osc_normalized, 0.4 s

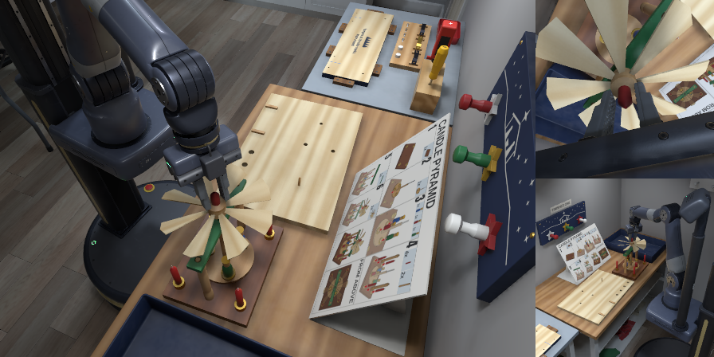R 528 -166 249, 16 -8 -98, 42 91 0, 27. Base. Camera 811 -456 774, -33 55 -77, 86 51 0

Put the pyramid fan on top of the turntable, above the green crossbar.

[-0.012, 0.011, 0.083, 0.000, 0.000, 0.000, -0.21, 0.000, 0.000, 0.000]
